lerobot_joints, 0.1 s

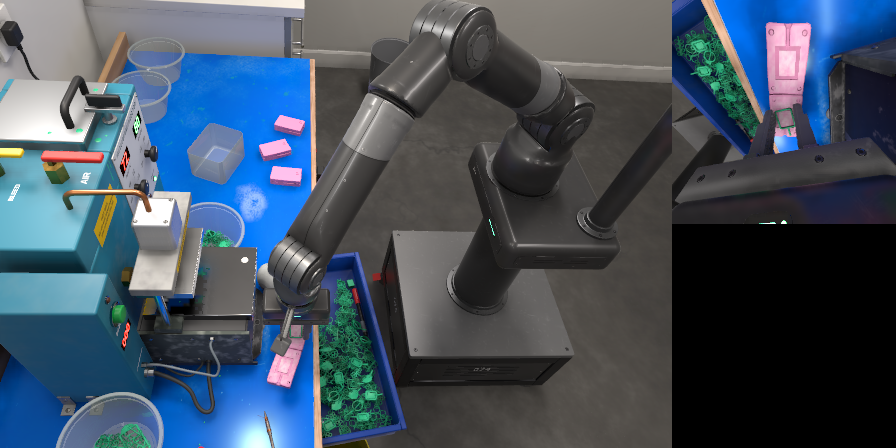R joints -23 50 20 84 -20 49 -40, 583 391 22, 0 0 -100, 100 0 0, 27. Camera 591 801 856, -9 -62 -78, -100 4 8
{"j1.pos": -23.2, "j2.pos": 50.3, "j3.pos": 20.1, "j4.pos": 84.3, "j5.pos": -20.3, "j6.pos": 49.0, "j7.pos": -39.9, "grip.pos": 24}

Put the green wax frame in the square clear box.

{"j1.pos": -23.2, "j2.pos": 50.3, "j3.pos": 20.1, "j4.pos": 84.3, "j5.pos": -20.3, "j6.pos": 49.0, "j7.pos": -39.9, "grip.pos": 20}
